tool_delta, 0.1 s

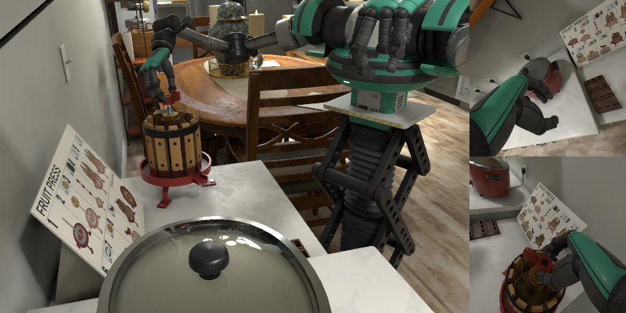R -197 301 1069, 27 92 -27, -57 -7 -82, 27, tips 14 25 124, 23 67 125, 6 66 124, -10 43 56, -22 42 51. L 212 135 605, 0 100 2, 90 -1 43, 33, tips 15 -22 124, 23 -71 126, 6 -71 125, -10 -40 66, -22 -39 59. Base. Camera 591, -1 42 91, 100 3 0

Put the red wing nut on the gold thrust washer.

R498499506500500500485t502517496i499492498m500492497r500500500l500500500 L500500500500500500501t500500500r500500500l500500500 B500500500
